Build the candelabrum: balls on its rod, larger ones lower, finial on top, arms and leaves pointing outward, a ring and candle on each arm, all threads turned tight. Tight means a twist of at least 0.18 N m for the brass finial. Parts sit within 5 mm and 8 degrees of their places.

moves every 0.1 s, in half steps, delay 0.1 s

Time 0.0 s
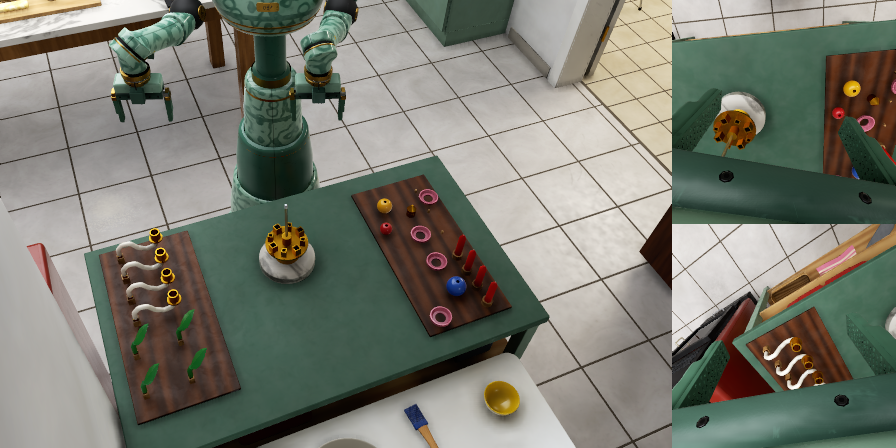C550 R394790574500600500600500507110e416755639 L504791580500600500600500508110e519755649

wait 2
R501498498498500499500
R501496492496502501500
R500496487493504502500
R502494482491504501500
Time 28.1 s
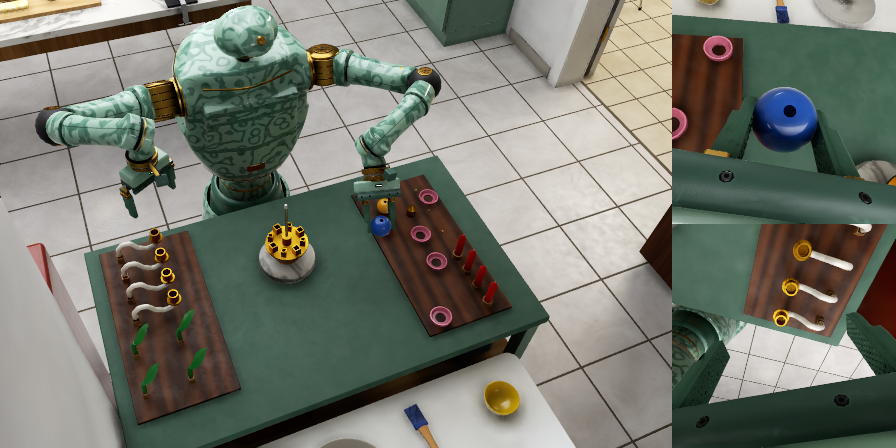C550 R407802515500600499439500421110e349774548 L544826516510568428401501486049e578789617

L397454532500536500500e494474498
L395454532502538501500e488470490
L393454533502538501500e486474485
L393454533500538500500e483478480
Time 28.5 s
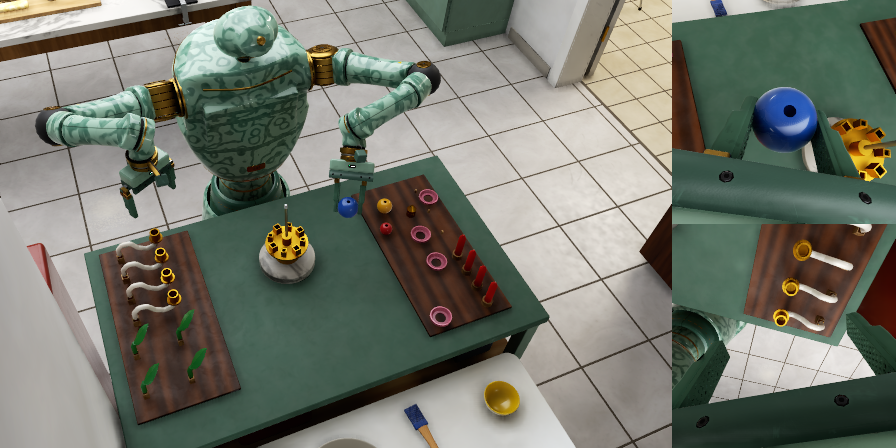C550 R407802515500600499439500421110e349774548 L522816523490569428401500514049e577784616

L395454534500536500500e483474480
L396458536500532500500
L401464534499528502500
L423486526501518503500
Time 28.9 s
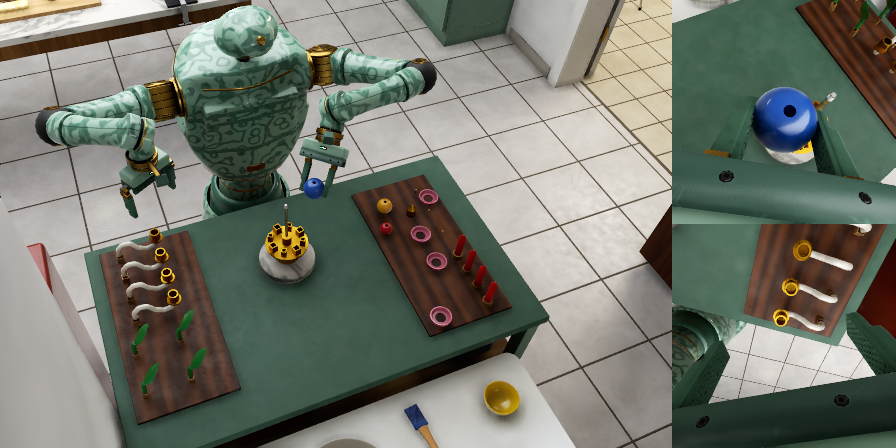C550 R407802515500600499439499421110e349774548 L500808530474569433407501537049e573778612

L450506518
L477508507500502500500
L492502504
hold
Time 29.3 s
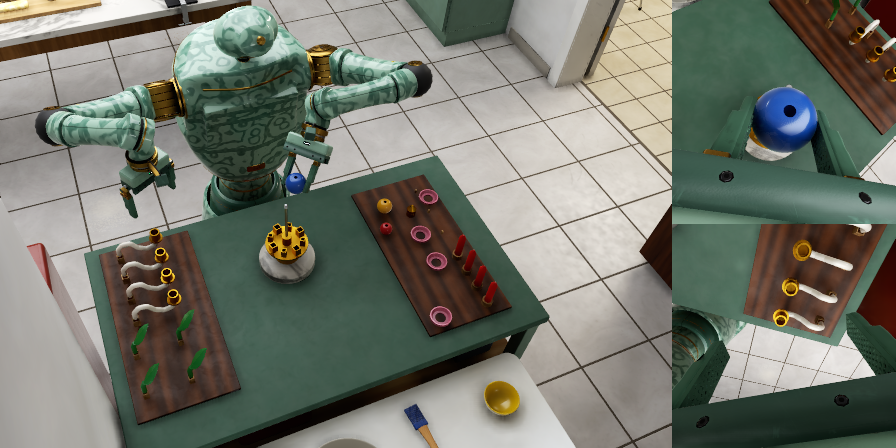C550 R407802515500600499439499421110e349774548 L491808533470569435409500542049e569777607

hold
L490498484497500501500
L481498467
L475498459497500501500
L475498459496500501500
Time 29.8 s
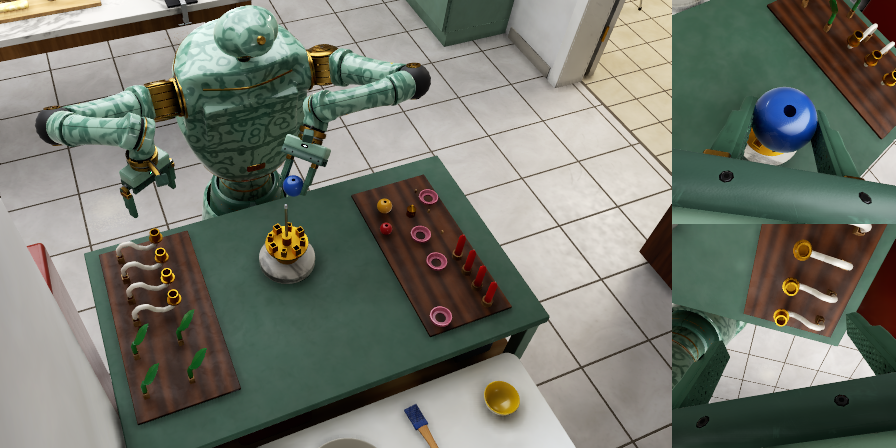C550 R407802515500600499439499421110e349774548 L489808530469569434410500543049e567777604

L484504472
L492508487
L497506497
hold
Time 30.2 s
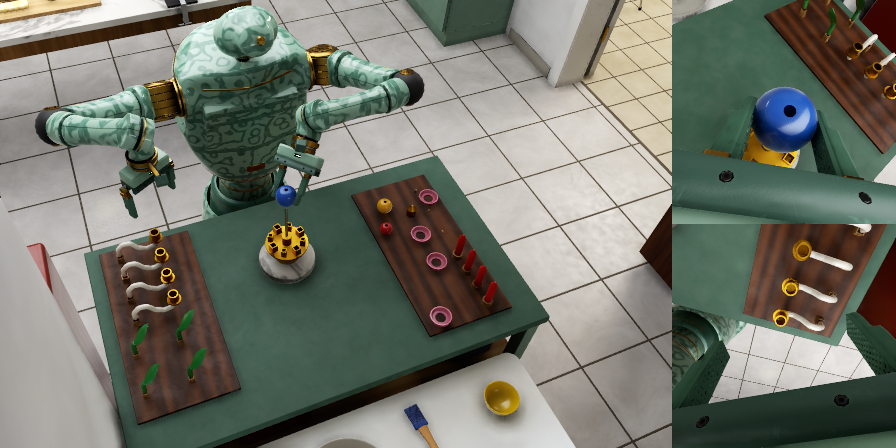C550 R407802515500600499439499421110e349774548 L485809523469568433410500543049e563778599

hold
hold
L501500503
L501504503
L499506502
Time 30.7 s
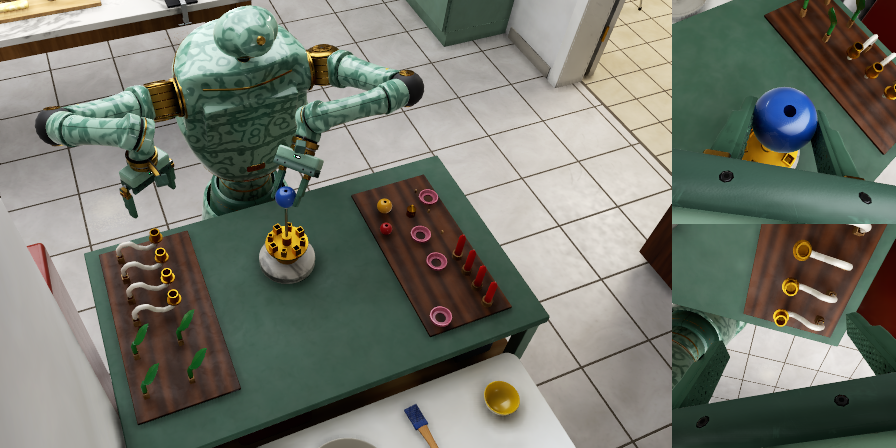C550 R407802515500600499439499421110e349774548 L485810523469567433410500543049e563778599

L500506500
L499506502
L499508502
hold
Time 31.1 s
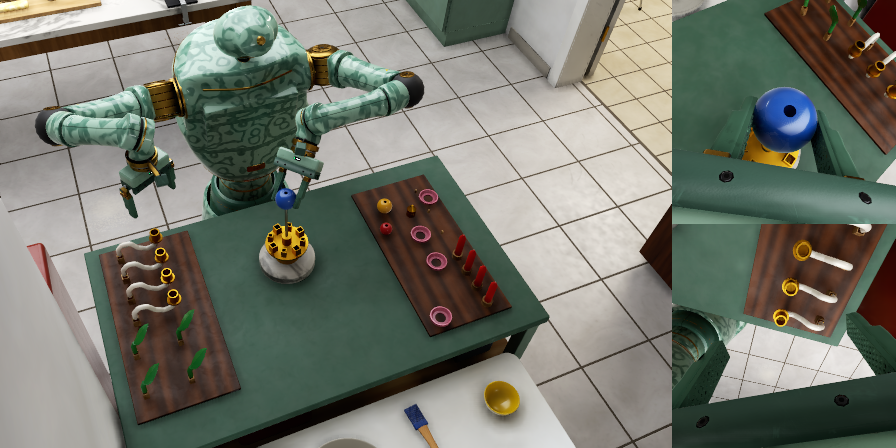C550 R407802515500600499439500421110e349774548 L485811523469567433410500543049e564780598

hold
L501498503
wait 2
L499520502
L499544502
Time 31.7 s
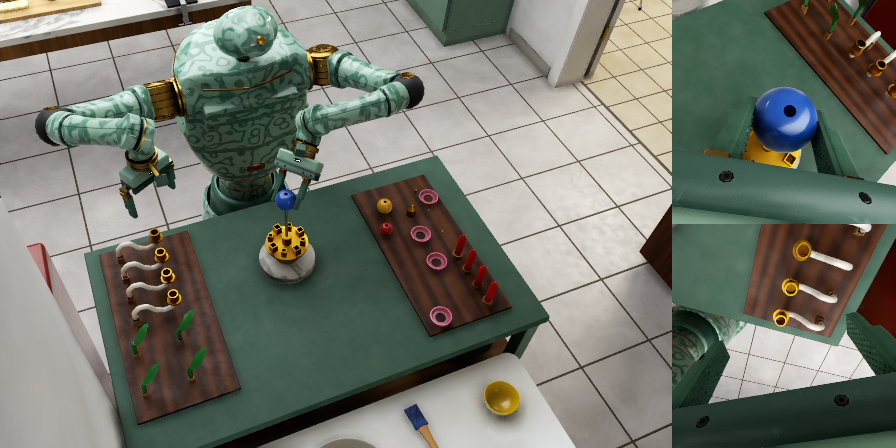C550 R407802515500600499439500421110e349774548 L485812523469567433410500543049e564780598

L501560503e506530496
L501570503e506536496
L499572502e502540492
L499572502e501542492
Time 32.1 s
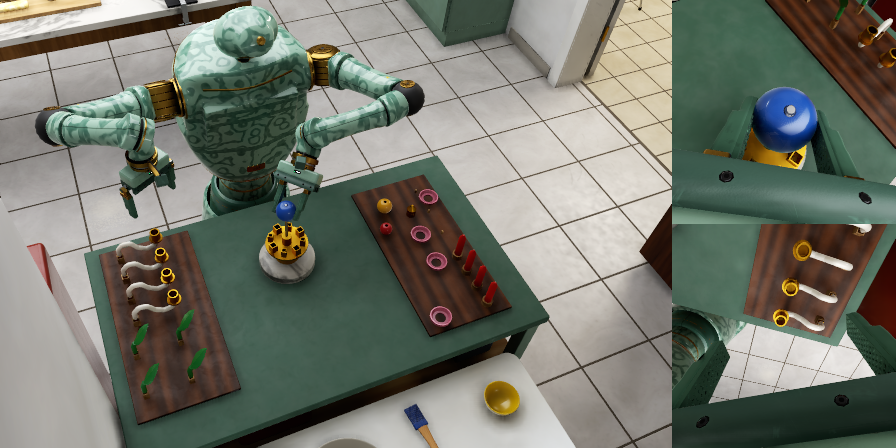C550 R407802515500600499439500421110e349774548 L485825523469567433410500543049e565787597

L499566502e502540494
L501558503e504536499
L501538503e501524498
L499520502
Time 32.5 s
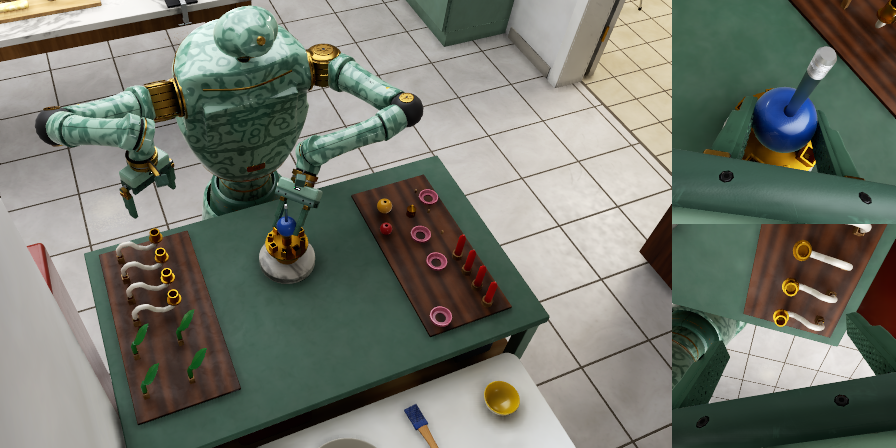C550 R407802515500600499439500421110e349774548 L485840523469567433410500543049e565795596

L499508502
hold
hold
L499498502500500500516
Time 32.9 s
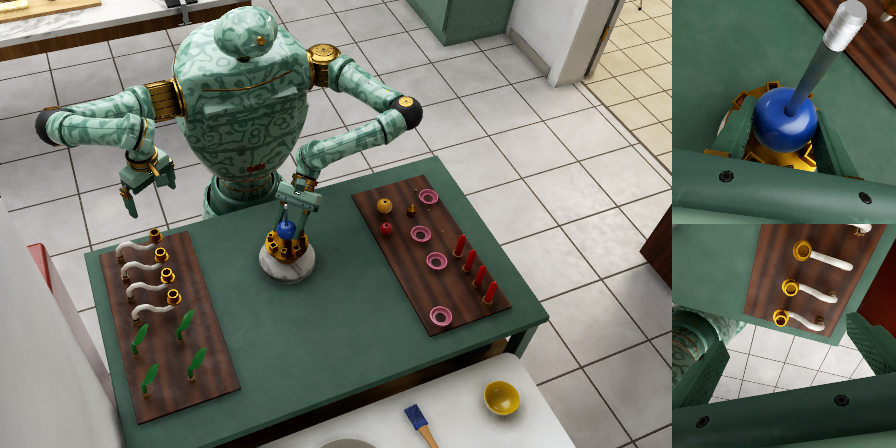C550 R407802515500600499439500421110e349774548 L485843523469567433410500543049e565797596

hold
hold
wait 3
L501496503
L505478510
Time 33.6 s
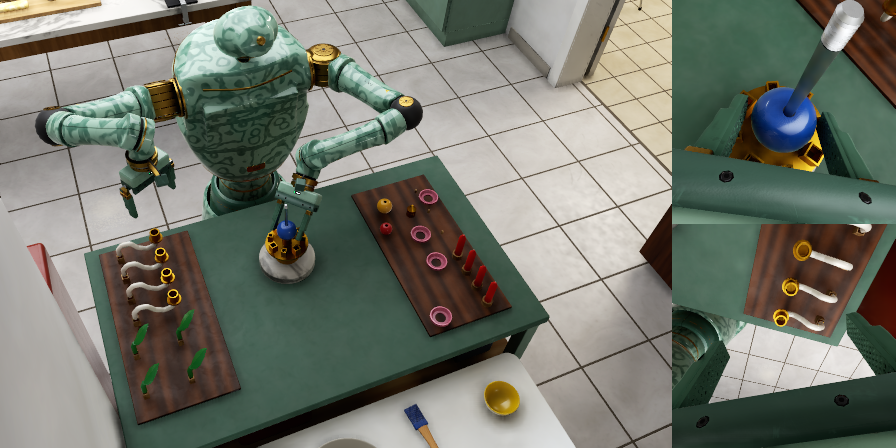C550 R407802515500600499439500421110e349774548 L485843523469567433410500543065e565797596

L512458521500500500496
L524440537
L537434549504500499500
L560458557508500496500e545464569
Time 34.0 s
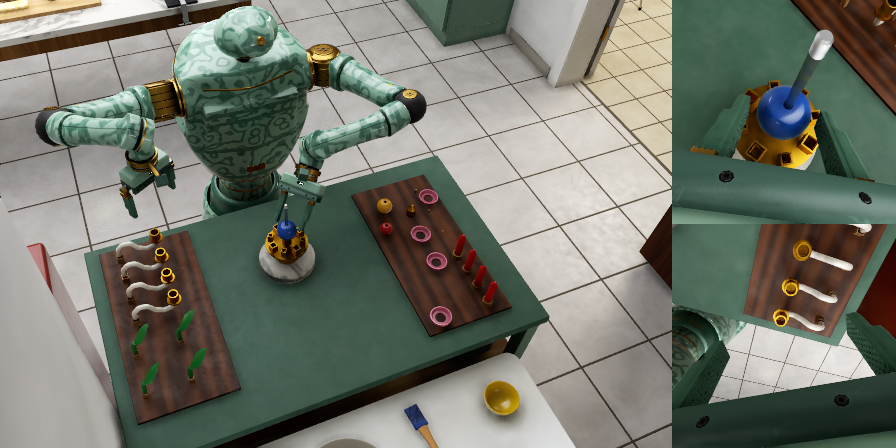C550 R407802515500600499439500421110e349774548 L488835527469567433410500543061e568793600

L578488558510502495500e551482583
L587510557512500495500e551500590
L589520556512500495500e544510592
L587524555510500495500e537512594
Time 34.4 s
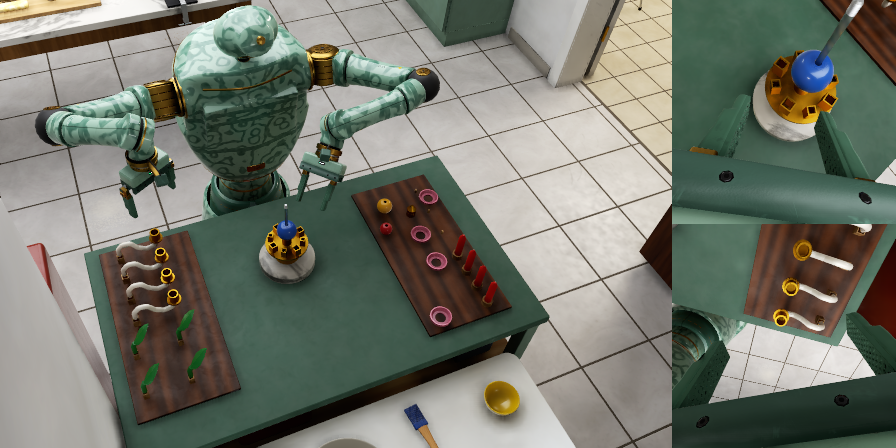C550 R407802515500600499439500421110e349774548 L503830539471572437410500543061e578788617

L587526555510500495500
L589528556512500495500
L590526554512500495500
L589526556512500495500
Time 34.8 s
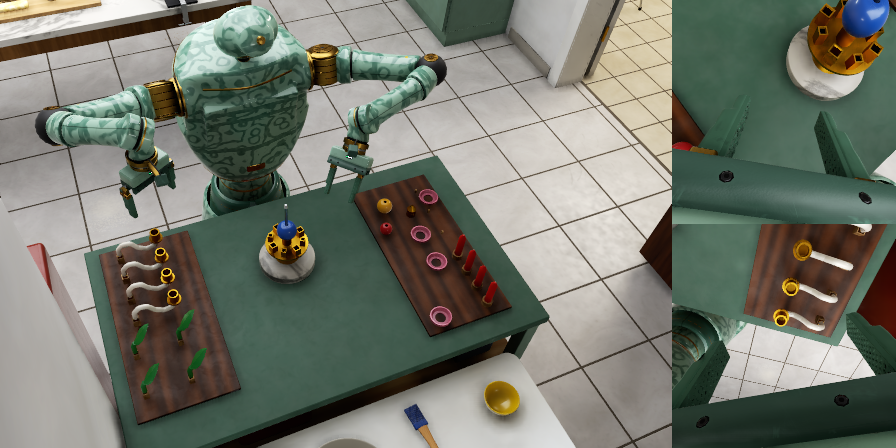C550 R407802515500600499439500421110e349774548 L522836551473577443410500543061e585792638

L589526556510500495500
L589528556512500495500
L588532553513500494500
L577548548510500495500
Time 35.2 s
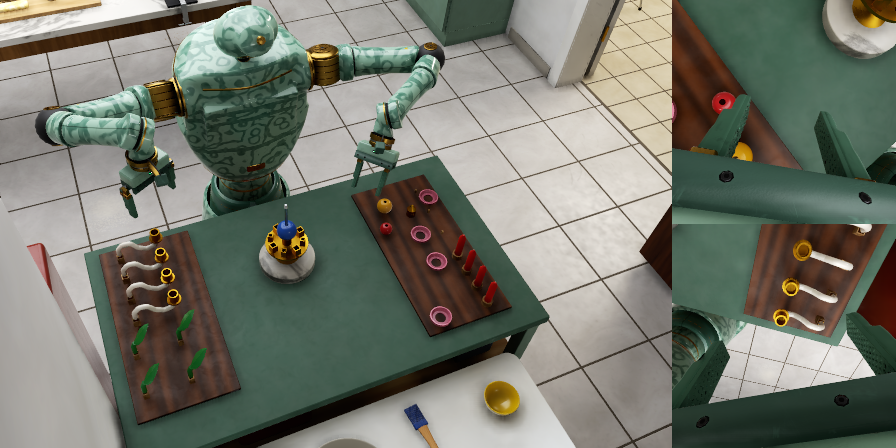C550 R407802515500600499439500421110e349774548 L542841563475582449410500543061e586797657

L563562539510500495500
L540562525
L517548512
L505526504
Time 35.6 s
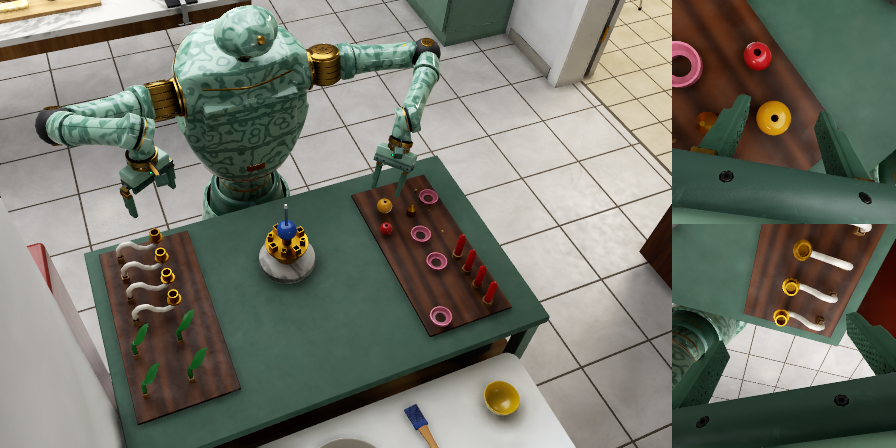C550 R407802515500600499439500421110e349774548 L555853571478586454410500543061e585801667

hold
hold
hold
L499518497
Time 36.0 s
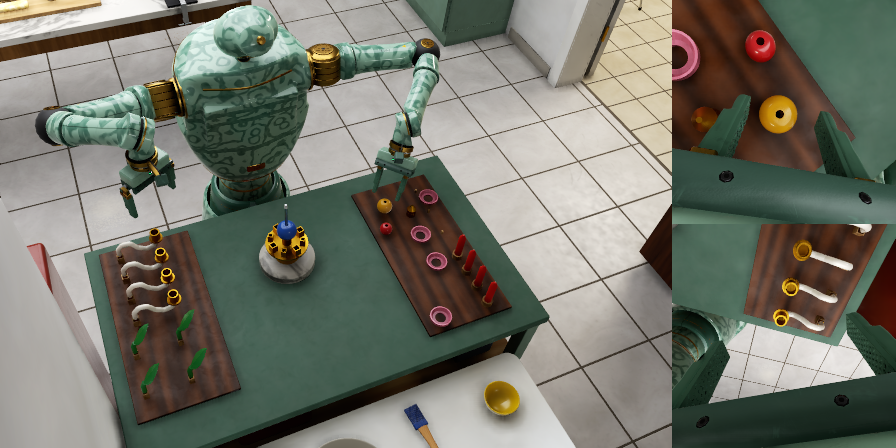C550 R407802515500600499439499421110e349774548 L556856571478586455410500543061e585801667

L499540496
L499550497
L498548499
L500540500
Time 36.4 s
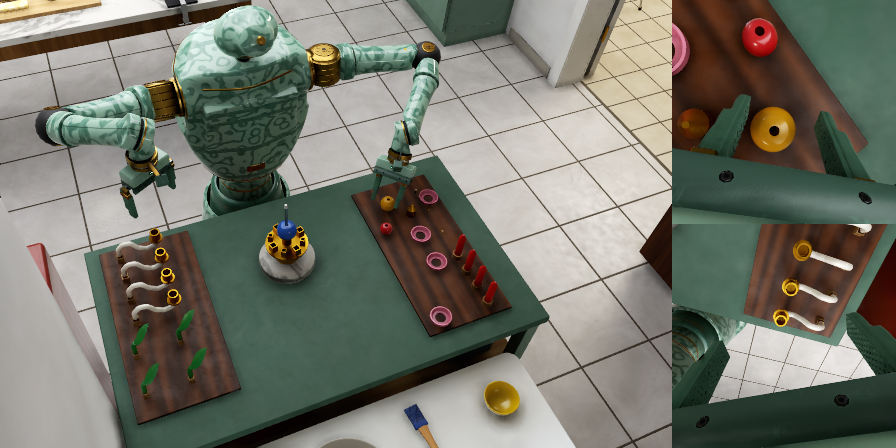C550 R407802515500600499439499421110e349774548 L556864571478586455410500543061e585802665

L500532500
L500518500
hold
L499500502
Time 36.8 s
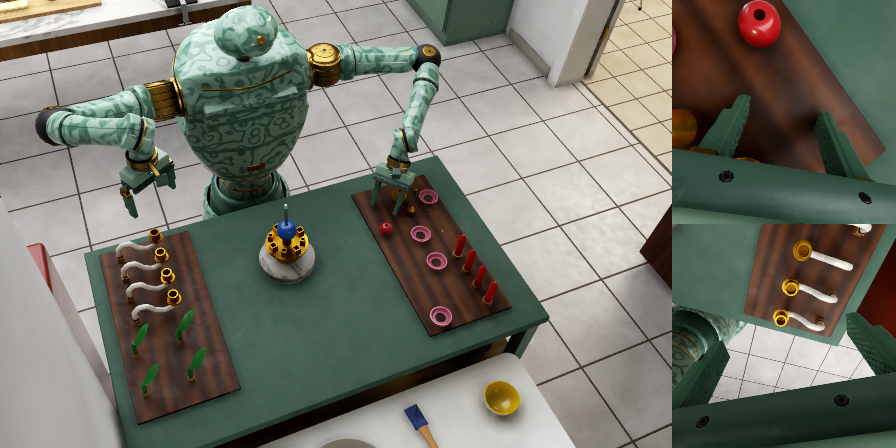C550 R407802515500600499439499421110e349774548 L556871570478586455410500543061e585803663

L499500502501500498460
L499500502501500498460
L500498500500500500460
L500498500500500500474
